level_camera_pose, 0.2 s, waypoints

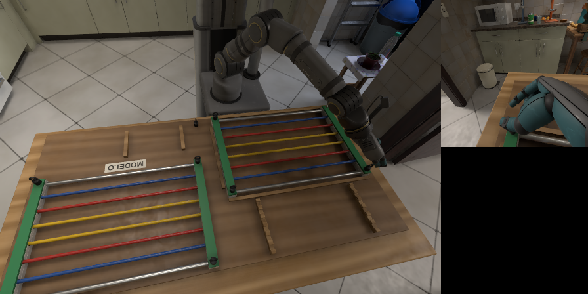R 494 507 340, 73 67 12, 4 13 -99, 12, tips 12 22 105, 13 57 106, 5 36 62. Base. Camera 612, 5 82 58, 100 -6 0
R624627335573567512504513401012t500500500i500500500m500500500 B500500500

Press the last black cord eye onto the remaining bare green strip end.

R623627334573567512504514401013t500499500 B489510500
